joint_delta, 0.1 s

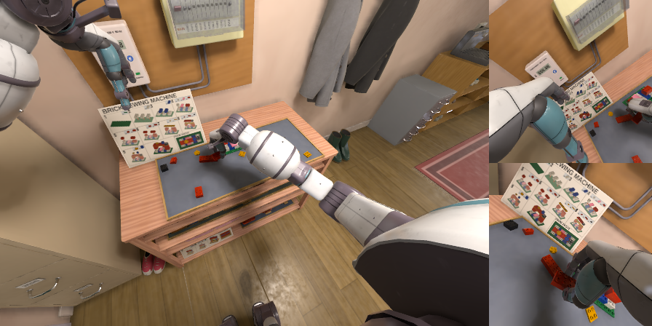R joints 45 27 -37 101 24 -74 27, 729 -101 862, 0 1 -100, 97 23 1, 25, tips 22 35 153, 34 80 154, 9 81 154. L joints 87 39 -49 115 52 -105 55, 688 129 1248, 0 0 -100, -100 0 0, 119, tips 22 14 152, 30 -130 154, 6 -130 154. Torso joints 528. Camera 149 -25 1497, 59 -21 -78, -33 -94 0

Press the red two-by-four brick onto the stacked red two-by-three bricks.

R518517524470527507481485t504534488i498483495m499483493
